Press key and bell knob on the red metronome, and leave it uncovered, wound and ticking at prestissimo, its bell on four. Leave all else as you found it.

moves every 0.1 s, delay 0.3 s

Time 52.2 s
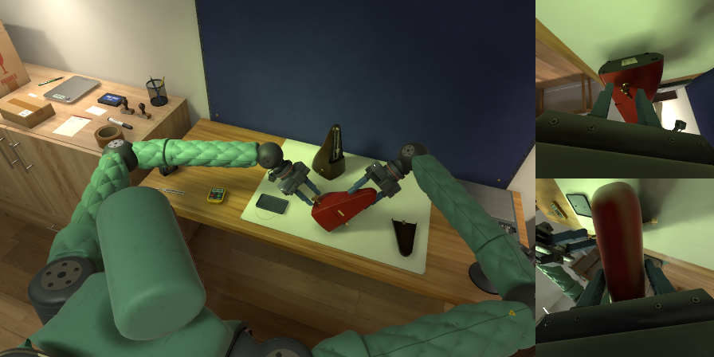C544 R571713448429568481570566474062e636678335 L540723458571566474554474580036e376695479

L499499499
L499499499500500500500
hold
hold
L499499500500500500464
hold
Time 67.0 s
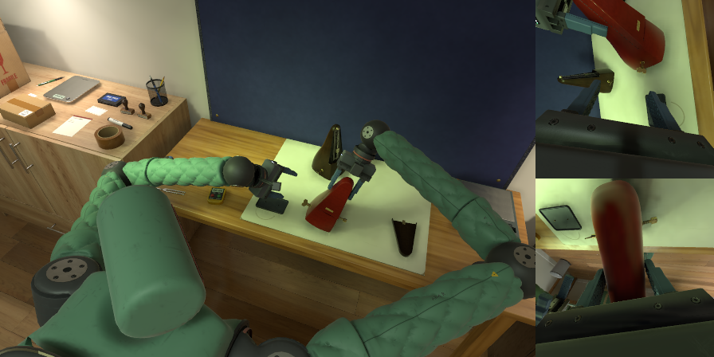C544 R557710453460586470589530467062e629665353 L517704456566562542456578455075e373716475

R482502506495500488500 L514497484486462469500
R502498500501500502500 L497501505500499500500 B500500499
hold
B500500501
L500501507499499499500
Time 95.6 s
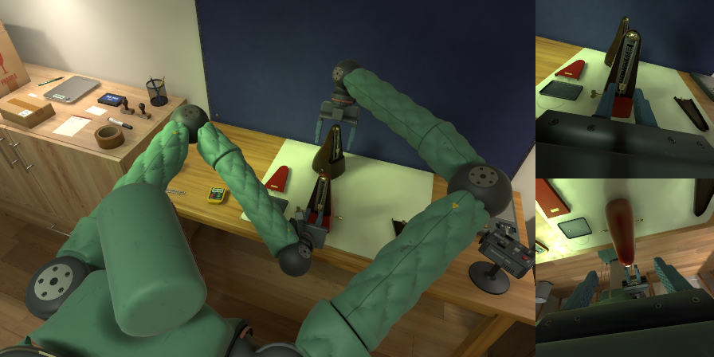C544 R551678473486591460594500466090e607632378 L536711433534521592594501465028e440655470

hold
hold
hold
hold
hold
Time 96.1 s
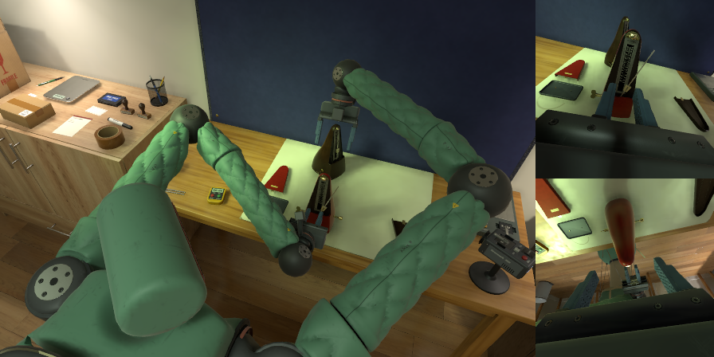C544 R551678473486591460594500466090e607632378 L536711433534521592594501465028e440655470

hold
hold
hold
hold
hold
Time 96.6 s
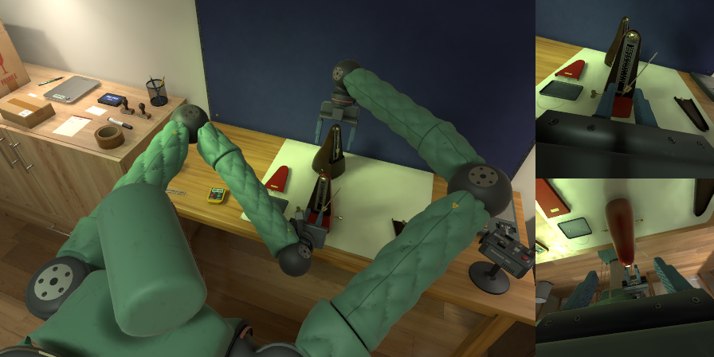C544 R551678473486591460594500466090e607632378 L536711433534521592594501465028e440655470

hold
hold
hold
hold
hold
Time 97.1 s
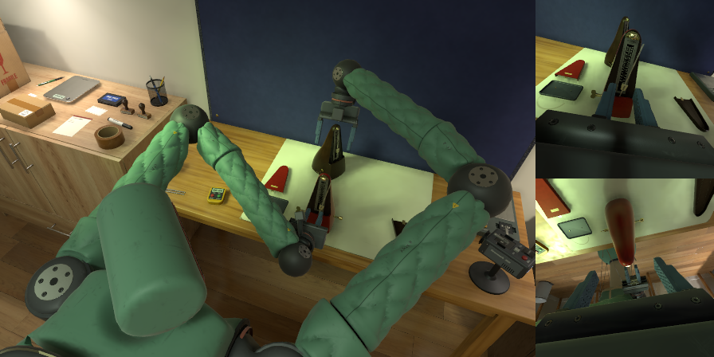C544 R551678473486591460594500466090e607632378 L536711433534521592594501465028e440655470

hold
hold
hold
hold
hold
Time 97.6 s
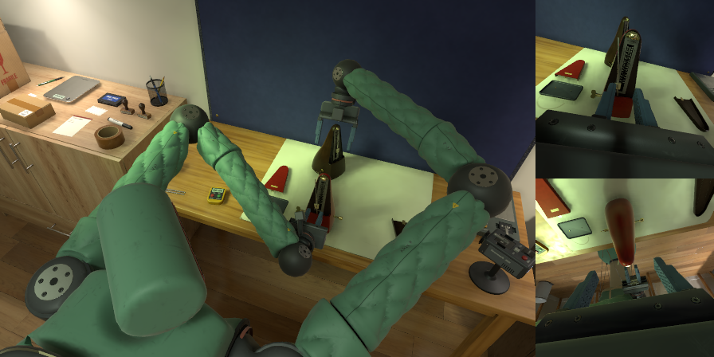C544 R551678473486591460594500466090e607632378 L536711433534521592594501465028e440655470

hold
hold
hold
hold
hold
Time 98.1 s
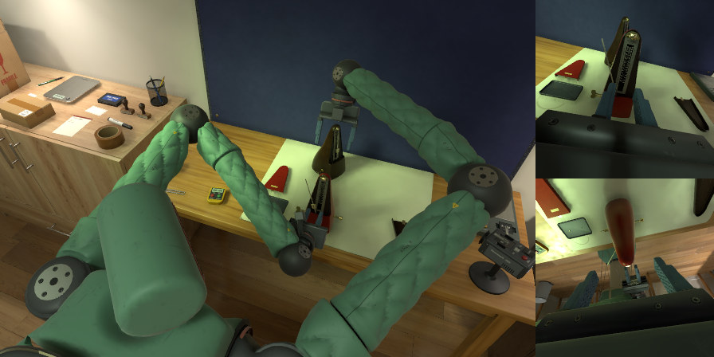C544 R551678473486591460594500466090e607632378 L536711433534521592594501465028e440655470

hold
hold
hold
hold
hold
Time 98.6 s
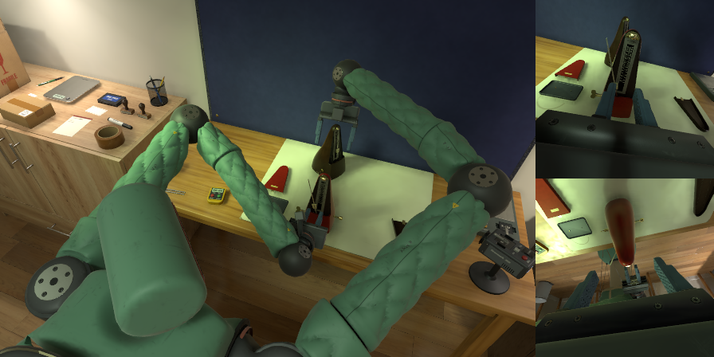C544 R551678473486591460594500466090e607632378 L536711433534521592594501465028e440655470

hold
hold
hold
hold
hold
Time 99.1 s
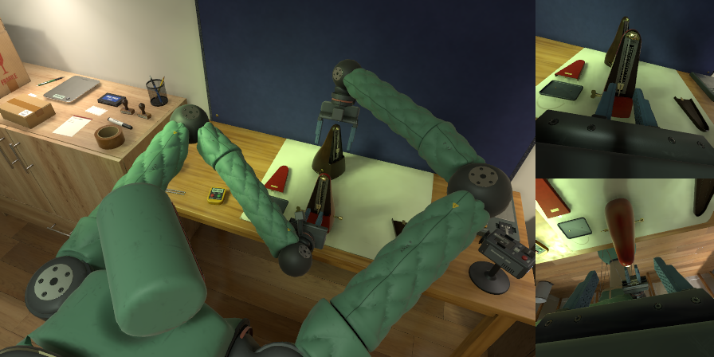C544 R551678473486591460594500466090e607632378 L536711433534521592594501465028e440655470

hold
hold
hold
hold
hold
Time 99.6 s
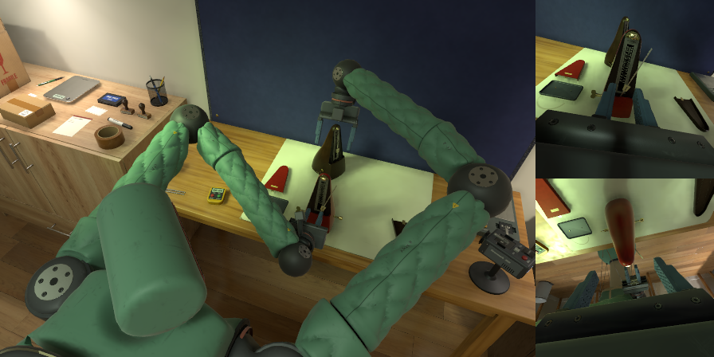C544 R551678473486591460594500466090e607632378 L536711433534521592594501465028e440655470

hold
hold
hold
hold
hold
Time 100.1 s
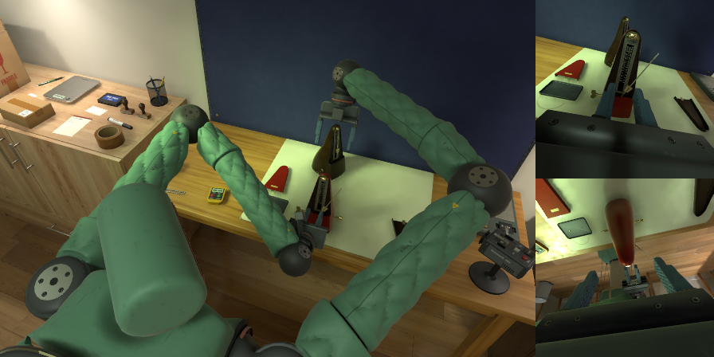C544 R551678473486591460594500466090e607632378 L536711433534521592594501465028e440655470

hold
hold
hold
hold
hold
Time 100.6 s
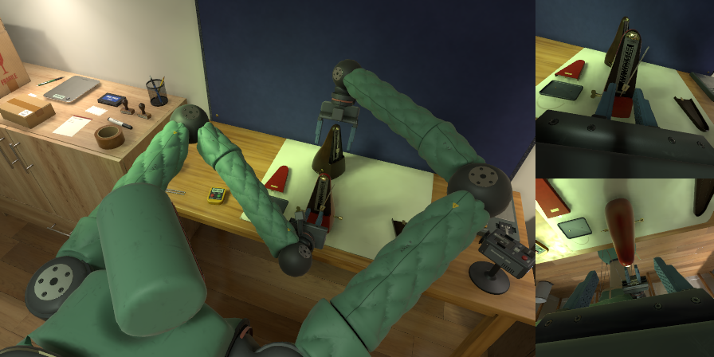C544 R551678473486591460594500466090e607632378 L536711433534521592594501465028e440655470

hold
hold
hold
hold
hold
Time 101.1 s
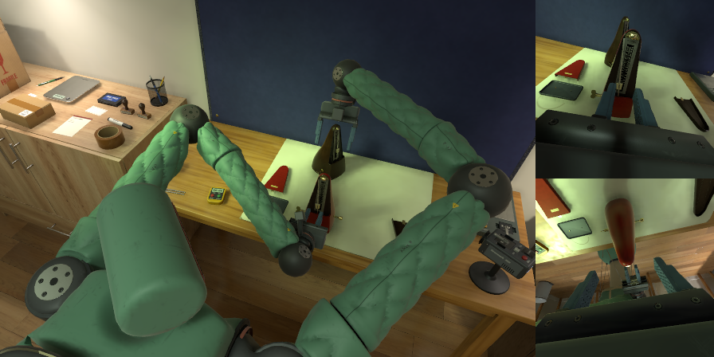C544 R551678473486591460594500466090e607632378 L536711433534521592594501465028e440655470

hold
hold
hold
hold
hold
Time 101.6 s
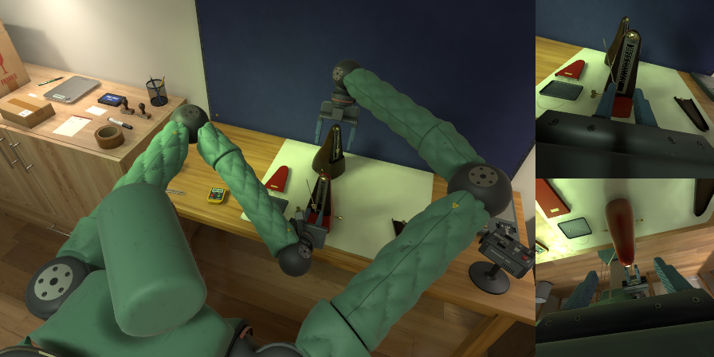C544 R551678473486591460594500466090e607632378 L536711433534521592594501465028e440655470

hold
hold
hold
hold
hold
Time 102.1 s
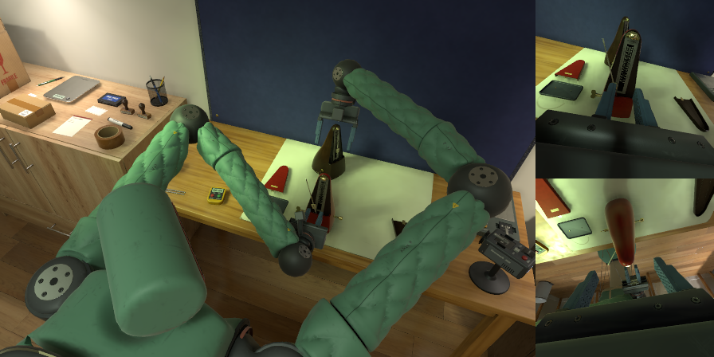C544 R551678473486591460594500466090e607632378 L536711433534521592594501465028e440655470

hold
hold
hold
hold
hold
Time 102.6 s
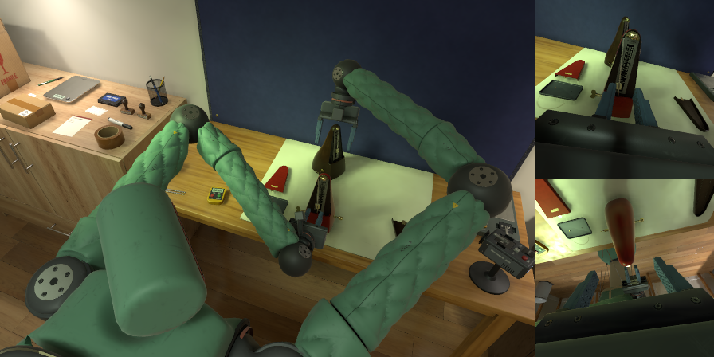C544 R551678473486591460594500466090e607632378 L536711433534521592594501465028e440655470

hold
hold
hold
hold
hold
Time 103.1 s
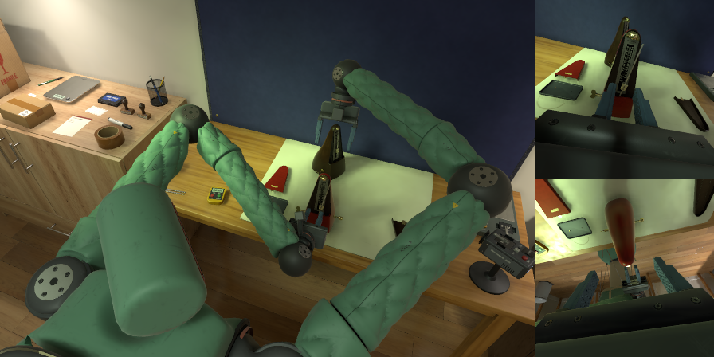C544 R551678473486591460594500466090e607632378 L536711433534521592594501465028e440655470

done
